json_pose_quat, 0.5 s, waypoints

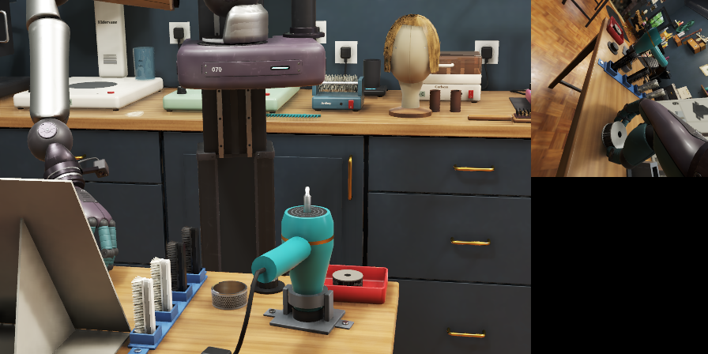R 391 -255 22, 26 -14 -95, 61 79 5, 41, tips 15 16 124, 24 73 126, 6 73 125, -10 41 57, -22 41 52. Base. Camera 1663 -14 497, -97 4 -25, 5 100 -2
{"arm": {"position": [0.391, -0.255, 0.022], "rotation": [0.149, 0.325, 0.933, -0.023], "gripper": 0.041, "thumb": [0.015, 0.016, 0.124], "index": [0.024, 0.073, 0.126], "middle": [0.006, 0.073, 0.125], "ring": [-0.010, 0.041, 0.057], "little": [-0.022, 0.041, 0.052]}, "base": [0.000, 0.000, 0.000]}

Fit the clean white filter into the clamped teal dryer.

{"arm": {"position": [0.384, -0.223, 0.085], "rotation": [0.150, 0.322, 0.935, -0.022], "gripper": 0.026, "thumb": [0.015, 0.026, 0.123], "index": [0.024, 0.068, 0.125], "middle": [0.006, 0.067, 0.124], "ring": [-0.010, 0.043, 0.056], "little": [-0.021, 0.041, 0.051]}}
